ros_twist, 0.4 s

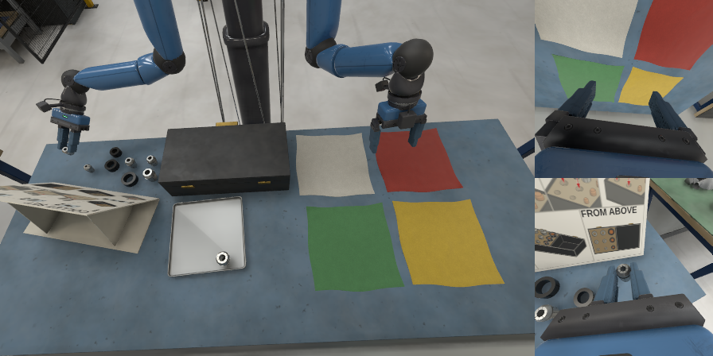R 270 -649 119, 70 -39 -60, -34 -92 20, 25. L 445 382 228, 32 11 -94, -2 99 11, 94. Base. Camera 806 29 788, -46 0 -89, 8 100 -4

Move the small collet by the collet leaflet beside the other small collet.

right_twist: {linear: {x: -0.074, y: -0.078, z: -0.088}, angular: {x: 0.27, y: -0.45, z: -0.32}}
right_gripper: {position: 0.000}
left_twist: {linear: {x: 0.000, y: 0.000, z: 0.000}, angular: {x: 0.00, y: 0.00, z: 0.00}}
left_gripper: {position: 0.094}
cmd_vel: {linear: {x: 0.000, y: 0.000}, angular: {z: 0.000}}
